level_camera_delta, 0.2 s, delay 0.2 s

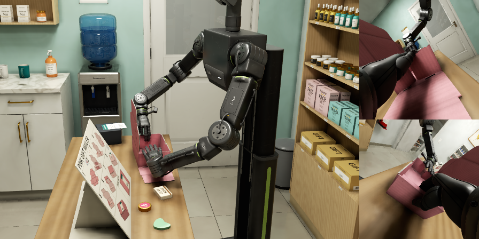R -148 719 1817, 6 97 -22, 21 -23 -95, 5, tips 13 28 104, 19 46 104, 5 46 103, -9 37 47, -18 36 43. L -90 756 1617, 1 78 62, 27 60 -76, 23, tips 38 -89 62, 23 -121 81, 4 -129 86, -15 -122 82, -34 -103 71. Base. Camera 768, 0 32 95, 100 -1 0

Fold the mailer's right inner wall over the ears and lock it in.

R500512499509500500495t504520492i499495498m500496498r500499500l500500500 L504510501499500497503t505503503m500500500l498508508 B500500500
